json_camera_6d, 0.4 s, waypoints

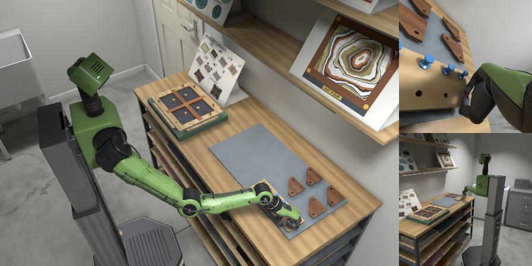R 372 387 1397, 12 87 48, 99 -8 -10, 0, tips 18 35 106, 19 55 108, 6 43 74, -10 40 66. Base. Camera 1294, -6 -72 -70
{"arm": {"position": [0.372, 0.387, 1.397], "rotation": [0.047, -0.488, 0.871, 0.992, -0.082, -0.100], "gripper": 0.000, "thumb": [0.018, 0.035, 0.106], "index": [0.019, 0.055, 0.108], "middle": [0.006, 0.043, 0.074], "ring": [-0.010, 0.040, 0.066]}, "base": [0.000, 0.000, 0.000]}

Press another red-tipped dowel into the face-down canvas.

{"arm": {"position": [0.372, 0.382, 1.391], "rotation": [0.049, -0.486, 0.872, 0.991, -0.088, -0.105], "gripper": 0.000, "thumb": [0.019, 0.042, 0.102], "index": [0.020, 0.047, 0.104], "middle": [0.007, 0.043, 0.069], "ring": [-0.010, 0.040, 0.061]}, "base": [0.000, 0.000, 0.000]}
